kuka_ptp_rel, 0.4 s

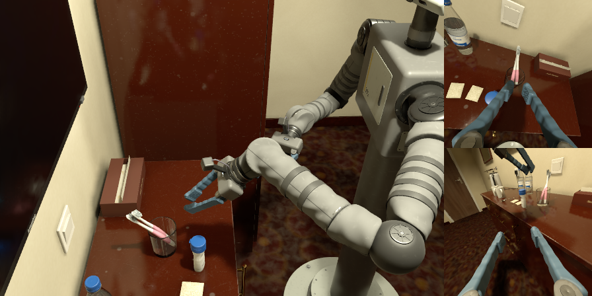R joints 5 30 -46 128 -159 41 -17, 397 66 87, 47 83 -31, 87 -50 0, 62. L joints 68 64 -70 118 -152 73 45, 622 289 200, 70 -11 -70, 3 -98 18, 20. Camera 539 1072 998, 0 -78 -62, -100 0 0

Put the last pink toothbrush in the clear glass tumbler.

L: PTP_REL {A1 -0.02, A2 0.08, A3 0.04, A4 0.08, A5 0.03, A6 0.01, A7 -0.01}
